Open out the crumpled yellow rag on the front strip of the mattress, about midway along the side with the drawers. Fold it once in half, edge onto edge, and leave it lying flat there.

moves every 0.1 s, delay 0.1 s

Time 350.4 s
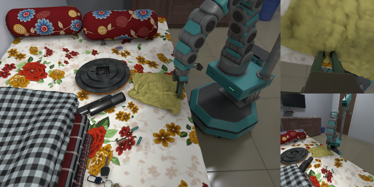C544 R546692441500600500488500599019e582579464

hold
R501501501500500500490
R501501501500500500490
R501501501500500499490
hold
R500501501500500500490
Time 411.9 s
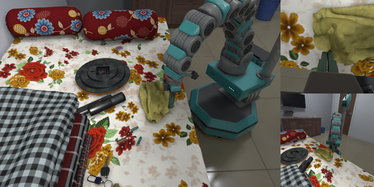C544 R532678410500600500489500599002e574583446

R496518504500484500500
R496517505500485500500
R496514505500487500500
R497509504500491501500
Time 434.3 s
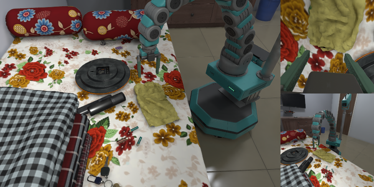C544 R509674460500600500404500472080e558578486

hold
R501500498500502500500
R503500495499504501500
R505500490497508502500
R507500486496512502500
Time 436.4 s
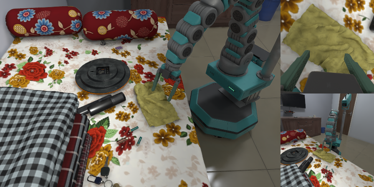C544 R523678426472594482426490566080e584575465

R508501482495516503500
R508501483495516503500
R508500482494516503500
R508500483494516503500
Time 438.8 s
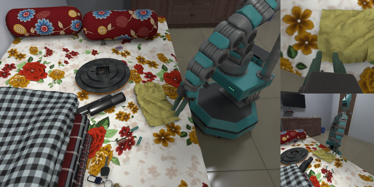C544 R537685407467594490471500596024e603585442

R500502500501500496500
R500505499502500494500
R500507500503500491500
R501509500504500487500
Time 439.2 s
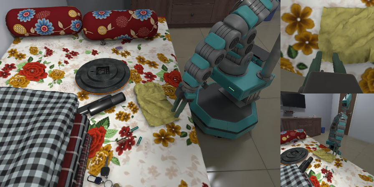C544 R537686406474596492471500596024e599585441

R500510498504499486500
R500510499504500487500
R501506499503500488500
R501505501502500491500
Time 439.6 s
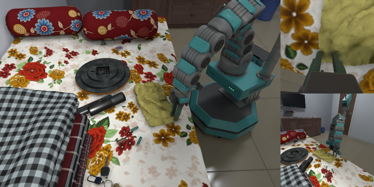C544 R537691405493600498471500596024e585589439

R500502500501500495500
R501501501
hold
hold
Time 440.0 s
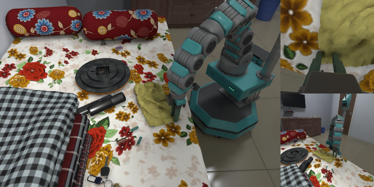C544 R537692405500600500471500596024e578591439

hold
hold
R500500501500500500492
R500501501
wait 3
R500501500500500500503
R500501500500500500497
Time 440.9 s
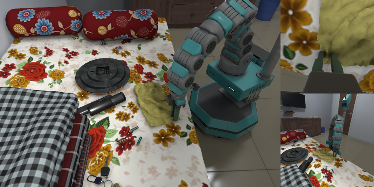C544 R537692405500600500471500596016e578591439

hold
hold
hold
hold
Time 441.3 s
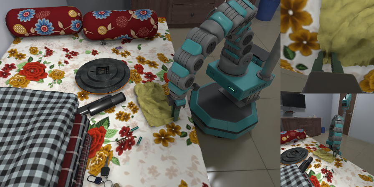C544 R537692405500600501471500596014e577591438

hold
R501501500499500500495
hold
R500500501500499500503
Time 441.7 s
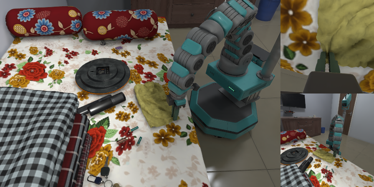C544 R537692405500600500471500596007e578591439

R500500501
R500501500499500500497
hold
hold
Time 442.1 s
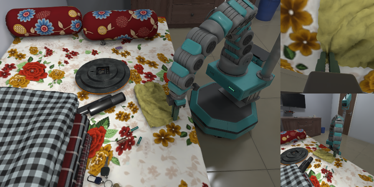C544 R537692405500600500470500595009e577591439

R501501501500500500496
R501501501500500500505
hold
R500501501500500500495
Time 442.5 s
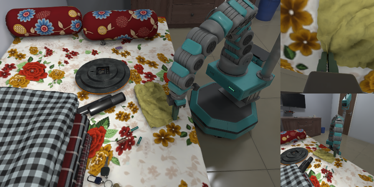C544 R537692405500600500470500595003e578591439

hold
hold
hold
hold
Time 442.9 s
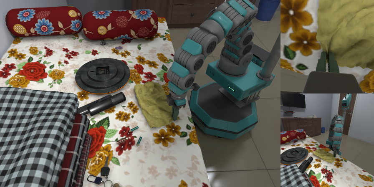C544 R537692405500600500470500595003e578591439

hold
hold
hold
R500502501
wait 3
R500495501
R498490502
R494483504
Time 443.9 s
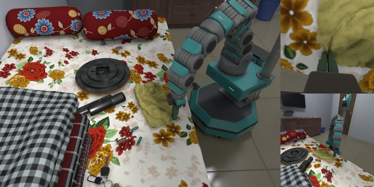C544 R537691405500600500470500595002e578591439

R490478505
R491480505
R493486504
R496493502
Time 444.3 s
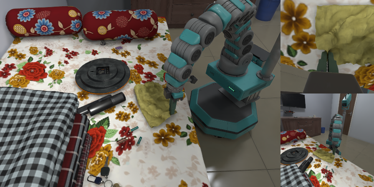C544 R533683407500600500470500595002e576587442

hold
hold
R495497501
R489494501
R486493502
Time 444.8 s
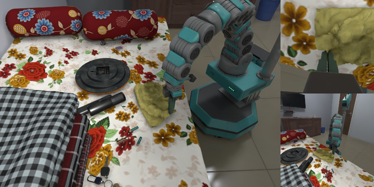C544 R531682407500600500470500595002e575587443

R487493502
R492495501
hold
hold
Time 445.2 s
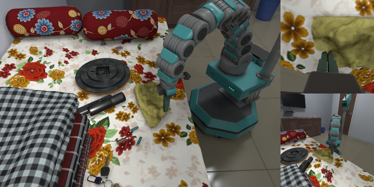C544 R526680407500600500470500595002e570587444

hold
hold
hold
R500498501499501502500
R501498501499501504500
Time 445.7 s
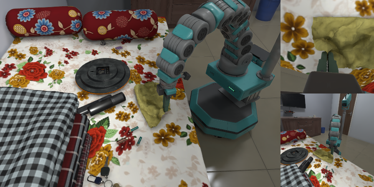C544 R526679407500600500470500595002e570587444

R503498501498500507500
R503497501497500511500
R502495501495500514500
R503495501495500516500
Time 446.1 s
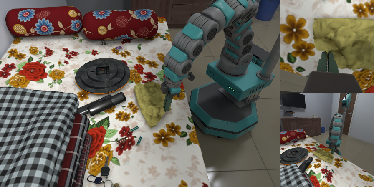C544 R527679407487599496471500596002e579584444

R503495502495500517500
R502493501495500517500
R502494501496500515500
R502495501496500513500
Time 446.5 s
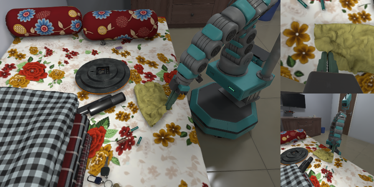C544 R528677408463592489471500596002e597582444

R502496501497500509500
R501497501498500506500
hold
hold
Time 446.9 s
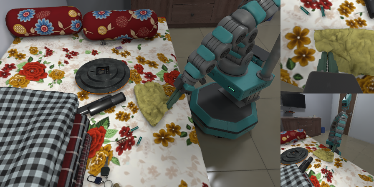C544 R528676408452587485470500596002e607583444

R500498501
hold
hold
hold
R502501500501500498500
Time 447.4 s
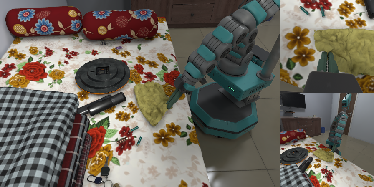C544 R528675408452587485470500596002e607583444

R503503500501500496500
R505506499502500492500
R507508498503500488500
R508509497504500486500
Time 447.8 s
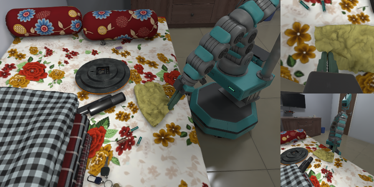C544 R530678407460591488471500596002e604583444

R509512498505500485500
R509514498505500484500
R510516498505500483500
R509516498504500485500
